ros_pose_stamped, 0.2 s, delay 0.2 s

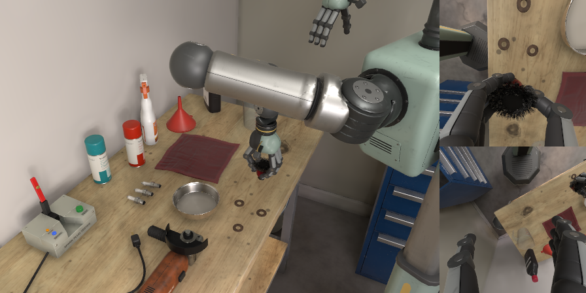R 431 -154 1339, 0 0 -100, 0 100 0, 126, tips 0 -75 145, 23 74 147, 0 74 147, -23 74 147. L 359 195 1011, 1 -1 -100, 90 43 0, 33, tips 0 28 144, 23 -6 145, 0 -23 147, -23 -13 146. Camera -301 899 1780, 63 -51 -58, -63 -78 0
right_pose: {position: {x: 0.4308, y: -0.1539, z: 1.3389}, orientation: {x: -0.001, y: -1.000, z: 0.001, w: 0.002}}
right_gripper: {position: 0.1261}
right_thumb: {thumb_x: 0.0000, thumb_y: -0.0753, thumb_z: 0.1451}
right_index: {index_x: 0.0230, index_y: 0.0736, index_z: 0.1467}
right_middle: {middle_x: 0.0000, middle_y: 0.0736, middle_z: 0.1467}
right_ring: {ring_x: -0.0230, ring_y: 0.0736, ring_z: 0.1467}
left_pose: {position: {x: 0.3588, y: 0.1951, z: 1.0110}, orientation: {x: 0.532, y: 0.847, z: -0.003, w: 0.006}}
left_gripper: {position: 0.0331}
left_thumb: {thumb_x: 0.0000, thumb_y: 0.0277, thumb_z: 0.1444}
left_index: {index_x: 0.0230, index_y: -0.0064, index_z: 0.1450}
left_middle: {middle_x: 0.0000, middle_y: -0.0231, middle_z: 0.1466}
left_ring: {ring_x: -0.0230, ring_y: -0.0133, ring_z: 0.1461}

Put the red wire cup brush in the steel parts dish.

right_pose: {position: {x: 0.4307, y: -0.1543, z: 1.3389}, orientation: {x: -0.001, y: -1.000, z: 0.001, w: 0.001}}
left_pose: {position: {x: 0.3700, y: 0.2192, z: 1.0119}, orientation: {x: 0.526, y: 0.850, z: -0.002, w: 0.005}}
left_gripper: {position: 0.0181}
left_thumb: {thumb_x: 0.0000, thumb_y: 0.0194, thumb_z: 0.1427}
left_index: {index_x: 0.0230, index_y: -0.0035, index_z: 0.1443}
left_middle: {middle_x: 0.0000, middle_y: -0.0164, middle_z: 0.1446}
left_ring: {ring_x: -0.0230, ring_y: -0.0087, ring_z: 0.1449}
